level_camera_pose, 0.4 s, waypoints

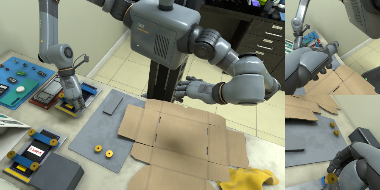R -239 645 474, 1 100 1, 33 1 -94, 22, tips 16 27 123, 25 65 124, 6 68 124, -14 43 57. L 212 513 412, 2 97 23, 88 9 -47, 0, tips 67 -95 79, 27 -81 105, 6 -85 111, -16 -79 106. Camera 1516, 4 77 64, 100 -5 0
R440661368501600501533501406022t500500500i500500500m500500500r500500500 L553628353502597523588509453000t500500500i500500500m500500500r500500500

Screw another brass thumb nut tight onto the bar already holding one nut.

R440661368501600502541501409025t501499500i500502500m500501500 Lt499500500r500500499
